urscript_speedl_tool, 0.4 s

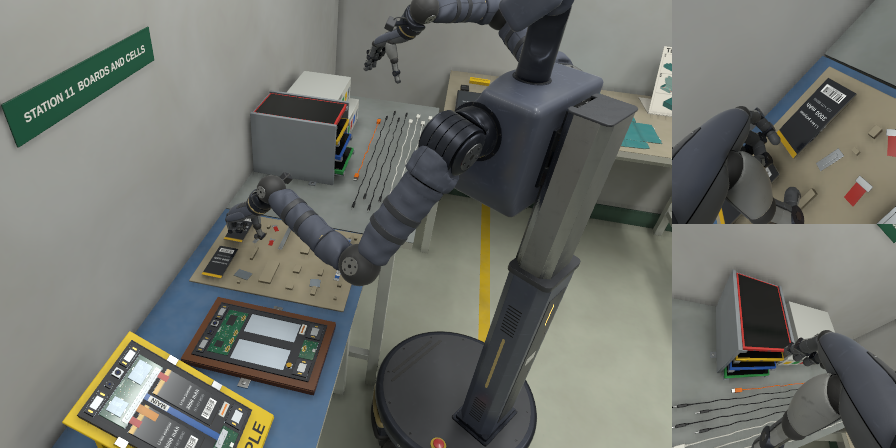R 156 529 1401, 0 100 0, -67 0 74, 96, tips 15 -12 123, 21 106 124, 4 106 125, -13 107 122, -28 104 102. L -212 909 1118, 2 100 -1, 89 -2 -45, 35, tips 15 -12 111, 15 -81 112, 6 -44 74, -10 -40 66, -21 -39 59. Base. Camera 957, 3 61 79, 100 -5 0

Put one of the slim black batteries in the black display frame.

speedl(in_tool([0.000, 0.000, 0.000, 0.00, 0.00, 0.00]), a=5) # right
rq_move(0) # right
set_thumb([0.000, 0.000, 0.000]) # right
set_index([0.000, 0.000, 0.000]) # right
set_middle([0.000, 0.000, 0.000]) # right
set_ring([0.000, 0.000, 0.000]) # right
set_little([0.000, 0.000, 0.000]) # right
speedl(in_tool([0.123, -0.124, 0.035, -0.02, 0.01, -0.53]), a=5) # left
rq_move(163) # left
set_thumb([0.000, 0.000, 0.000]) # left
set_index([0.000, 0.000, 0.000]) # left
set_middle([0.000, 0.000, 0.000]) # left
set_ring([0.000, 0.000, 0.000]) # left
set_little([0.000, 0.000, 0.000]) # left
set_base([0.000, 0.000, 0.000])
